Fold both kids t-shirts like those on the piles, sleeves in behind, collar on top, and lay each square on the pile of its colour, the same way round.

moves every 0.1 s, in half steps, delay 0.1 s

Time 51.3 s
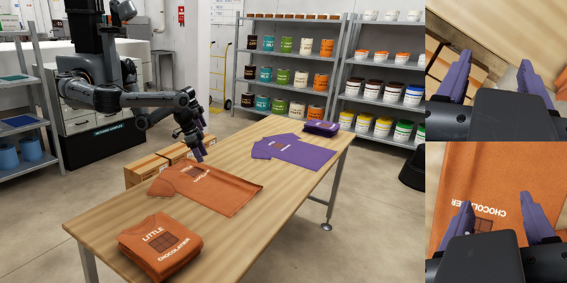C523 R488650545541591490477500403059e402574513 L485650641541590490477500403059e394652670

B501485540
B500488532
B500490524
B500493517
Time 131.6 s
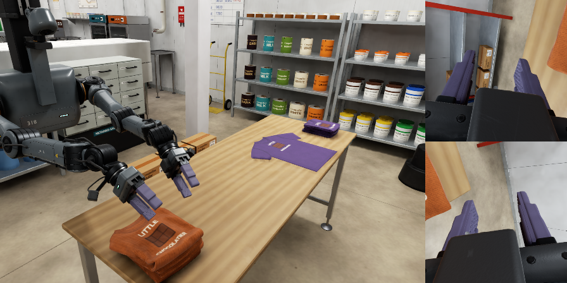C523 R459621410574552458540415465052e338600472 L482621436552552432460585535052e402604546

R500470500e500468500 L500470500e500468500
R500470500e500468500 L500470500e500468500
R500474500e500470500 L500474500e499472501
R500486500e499478501 L500486500e499478501
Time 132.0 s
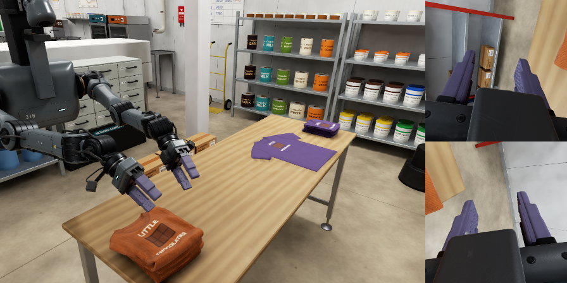C523 R459614410574552458540415465052e338593472 L482614436551552432460585535052e402597546

Le499490501
hold
hold
hold
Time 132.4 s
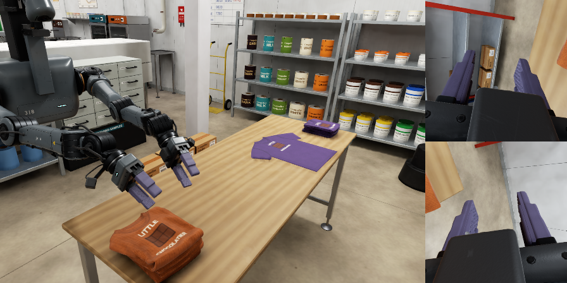C523 R459612409574552458540415465052e338590473 L482612436551552432460585535052e402594546

hold
R489502506507508498503 L492502509499492507503
R478506512516518498505 L483506520496482516505
R471512516518522498500 L478510526495478517500
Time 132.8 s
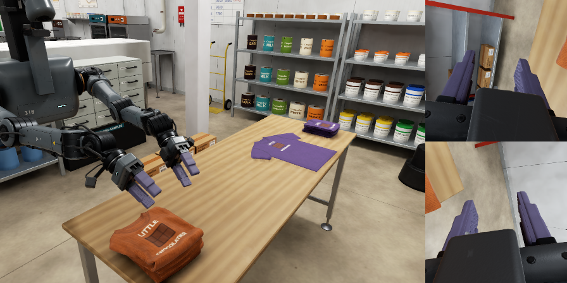C523 R459612410573553457539416462052e337593473 L482612436552553433458584534052e401596547

R471508519518522495507 L478510526495480517507
R468508519518520495500 L476508527495480517500
R466510520517520497500 L474510530495478517500
R464512520517522497500 L471512530495478517500
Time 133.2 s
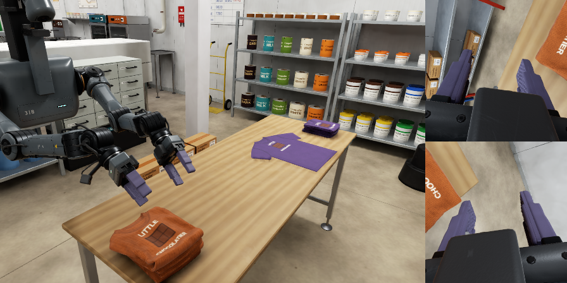C523 R452614414568557454529422445059e334605475 L476614442555558439442578522059e398607548

R464512520518520498504 L472512532495480517504
R462512522518520498500 L472512534495480517500
R461512523517522497500 L471512536495480517500
R457514525517522497500 L468512536495480517500
